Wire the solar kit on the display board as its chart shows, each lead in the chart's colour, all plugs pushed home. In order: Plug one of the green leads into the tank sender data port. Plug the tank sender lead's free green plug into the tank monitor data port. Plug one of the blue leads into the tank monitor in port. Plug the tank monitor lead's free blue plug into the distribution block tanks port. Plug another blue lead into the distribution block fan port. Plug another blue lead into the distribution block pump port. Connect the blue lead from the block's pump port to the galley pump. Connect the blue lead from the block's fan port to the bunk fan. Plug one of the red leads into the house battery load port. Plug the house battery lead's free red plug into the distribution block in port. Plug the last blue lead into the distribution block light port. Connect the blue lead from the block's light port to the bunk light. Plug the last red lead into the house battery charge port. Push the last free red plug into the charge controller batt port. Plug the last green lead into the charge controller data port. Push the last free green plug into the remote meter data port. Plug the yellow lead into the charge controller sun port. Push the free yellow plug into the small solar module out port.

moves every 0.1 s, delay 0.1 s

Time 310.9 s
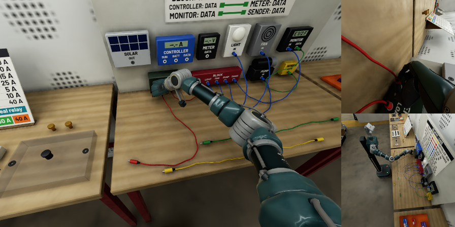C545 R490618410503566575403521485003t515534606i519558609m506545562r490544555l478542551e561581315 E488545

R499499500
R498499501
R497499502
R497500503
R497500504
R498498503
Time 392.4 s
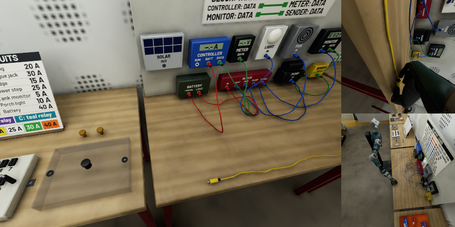C545 R697624329576563516480500598015t517526606i517568607m506544574r490540566l479539559e624541248 E488545

Rt501500500
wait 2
R496500499t501505500i500495500
R496499499
Ri501495500
R497499500i501495500
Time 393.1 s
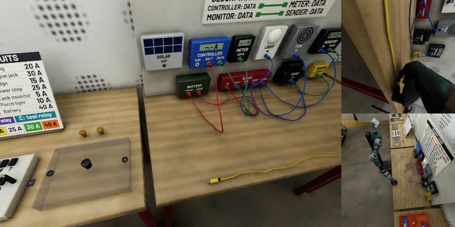C545 R697624329576563516480500598010t517530606i517565608m506544574r490540566l479539559e624541248 E488545

Ri500495500
Rt500501500i500495500
Rt500503500i500495500
R497498499t500503500i501495500
R496487499t501502499i501497498
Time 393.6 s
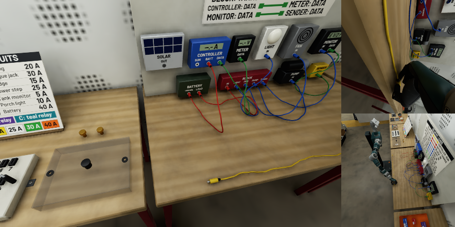C545 R697623329576563516480500598004t517533606i518559608m506544574r490540566l479539559e624541248 E488545

R495474500t501510494i502490493m500500498r500501498l500500498
R492459500t501512494i502489493m500500497r500500497
R485452501t501509496i502492495m500500497r500500497l501500497
R476451504499495500500m500500497r500500497
R468456508499490500500m500500497r500500497l501501498
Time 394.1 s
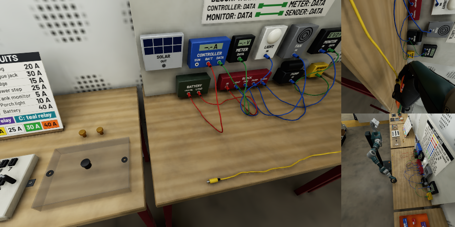C545 R693606330576562516479500598002t518534606i519558608m506544571r490540563l479539556e622529245 E488545

R463462509500487500500t501509495i501490494m500500497r500500497l500500498
R458469510500486501500t501512494i501488493m500500497l500500498
R454474512500486501500t501514492i502486491m500500497r500501497l500500498
R452477514500486501500t501516491i503484490m500500497l500501498
R451480515499485501500t502518489i504483488m500500497r500501498
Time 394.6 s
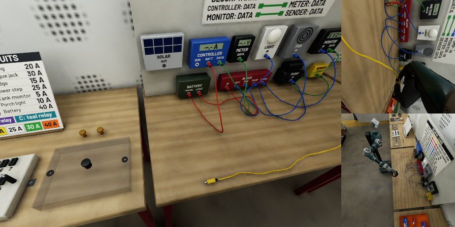C545 R672589336570563533457501590002t518534606i519558608m506544566r490541558l479540553e620523231 E488545

R450483515499485501500t502520487i503481486m500501498r500501498l500501499
R451485515500485500500l500501499e504514493
R451486515500486500500t503518489i504482488m500501499r500501499l500501499e504513496
R450487516500486501500t502516490i503484489r500501499l500501499
R450488516499486501500t501512493i503488492m500501498l500501499
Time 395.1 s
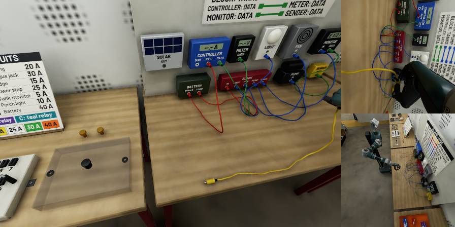C545 R649581343560564548436502577003t518534606i518558608m506545563r490542556l478541551e620526226 E488545

R451489517500485501500t500508495i502491495r499501499
R451490517500485501500t500509495i499490494m501500500
R451491518500485501500t502510495i498488493m500500501
R451492518499486500500t502507496i500491494
R450492518499486501500e506518522
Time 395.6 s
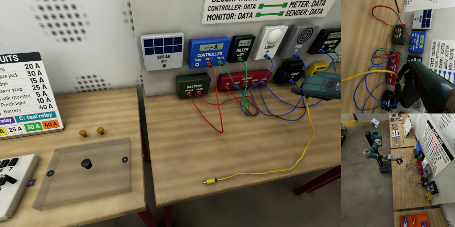C545 R623576353545565562418502557003t517534606i520558608m507545562r489543555l478542550e622530230 E488545

R450492518500486501500
R451492519500485501500
R452494519499485500500
R452494519500486500500t501509495i501490494
R452494520500486501500t501508496
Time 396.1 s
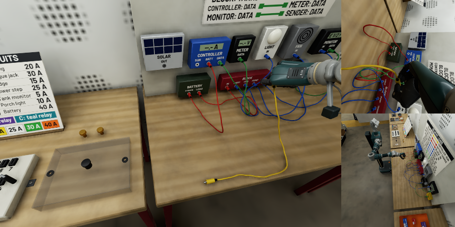C545 R596572364526566570406502533003t518534606i519559608m506546562r489543555l478542550e625539244 E488545

R452494520500485501500t501509495
R452495521500485501500t501508496i502491495
R452495522500486501500t501510494i502489493
R453495523500486500500t501508496i502491495
R454496523500486500500
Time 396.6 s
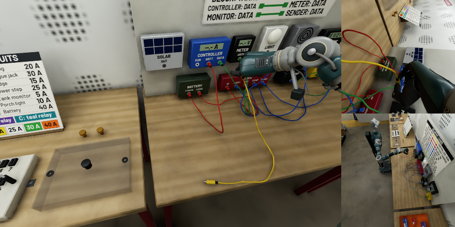C545 R568569377504567574400501505003t519534606i518558608m506546562r489543555l478542550e621556267 E488545

R454497524500486500500
R455497526500487500500
R457498528500489500500
R460500530500493500500
R465502530
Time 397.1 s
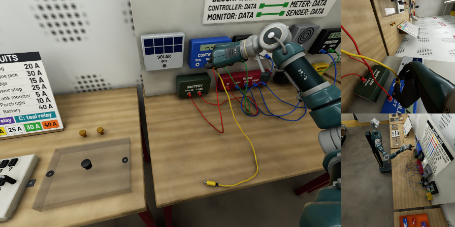C545 R546568389488567573401501483003t519534606i519558608m506546562r489543555l478542550e604567293 E488545

R476502524t500509495i501490495
R487501515t501512493i502488493
R496500507t501514492i503486492
R498500502t500510495i502490494
R499500500t500508495i501491495
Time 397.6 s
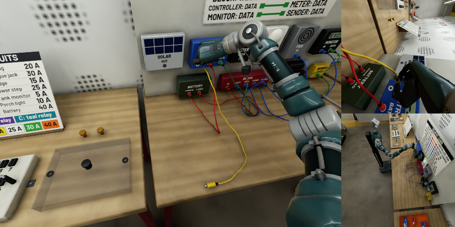C545 R535570401486567573402501481003t518534606i518558608m506546562r489543555l478542550e593567304 E488545

Ri502491495
hold
hold
R502510502500498500500
R504520506500496501500
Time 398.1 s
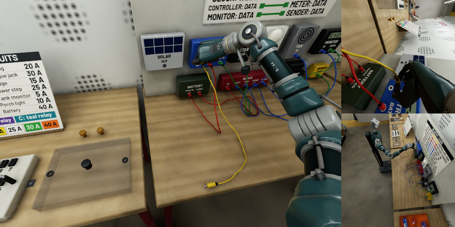C545 R535570401486567573402501480003t518534606i519558608m506546562r489543555l478542550e592567304 E488545

R501519509
R497511509500499500500
R496504505
R498501501
hold
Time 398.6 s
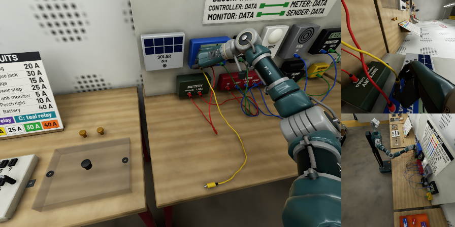C545 R535577406483567572403500477003t518534606i519558608m506546562r489543555l478542550e589570306 E488545

hold
hold
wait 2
R498499499
R497500501
R496500502
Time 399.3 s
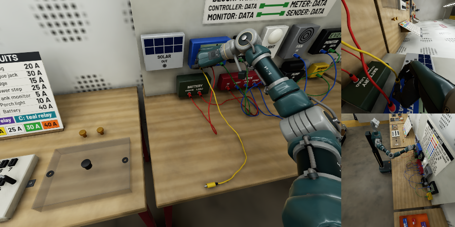C545 R535578406483567572403500477003t518534606i519558608m506546562r489543555l478542550e589570306 E488545

R496500503
R497500503
R497500503
R498498503
R498498503t501510494i502489493
